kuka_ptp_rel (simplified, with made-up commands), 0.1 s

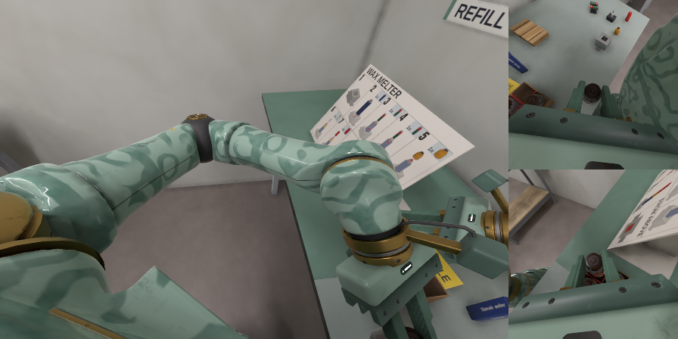R joints 69 53 -68 113 -100 60 -47, 468 -102 990, 14 73 -67, 98 -18 2, 30. L joints 78 16 -77 122 -108 71 -38, 256 -113 1043, -35 -64 -68, -88 48 0, 30. Torso joints 326. Base. Camera 139 41 1363, 59 36 -73, 52 -85 0

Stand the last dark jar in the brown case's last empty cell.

R: PTP_REL {A1 -0.24, A2 -0.03, A3 -0.07, A4 -0.15, A5 -0.01, A6 -0.20, A7 -0.18}
R: GRIP(0.4)
L: GRIP(0.0)
